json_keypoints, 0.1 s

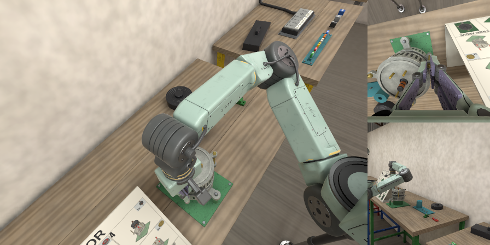R 481 257 181, 1 0 -100, -4 100 0, 6. Base. Camera 311 326 700, 53 -31 -79, -61 -79 -10
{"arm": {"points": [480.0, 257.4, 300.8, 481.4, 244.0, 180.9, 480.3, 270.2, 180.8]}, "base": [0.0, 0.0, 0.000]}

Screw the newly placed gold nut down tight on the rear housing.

{"arm": {"points": [479.5, 256.5, 300.8, 472.4, 240.4, 180.7, 487.9, 273.4, 180.9]}, "base": [0.0, -0.2, 0.000]}
